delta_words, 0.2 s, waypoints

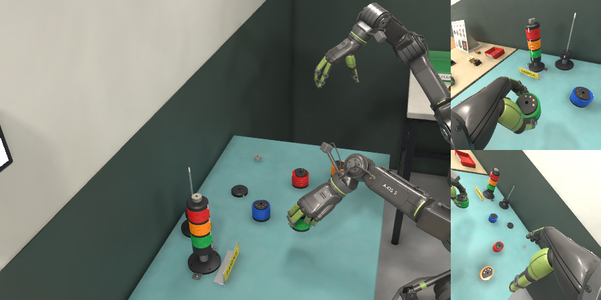R 316 639 1393, 0 100 0, -100 0 -10, 96, tips 15 -12 123, 21 106 124, 4 106 125, -13 107 122, -28 104 102. L 159 877 1036, -24 91 35, 83 1 56, 50, tips 15 -14 124, 24 -78 125, 6 -78 125, -9 -41 58, -21 -40 53. Base. Camera 1798, -3 53 85, 100 6 0

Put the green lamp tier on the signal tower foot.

R right 0t500500500i500500500r500500500 L right 5 up 6 near 17 ccw 9 close 15t502470494i499514498m500514497r499499498l500499499
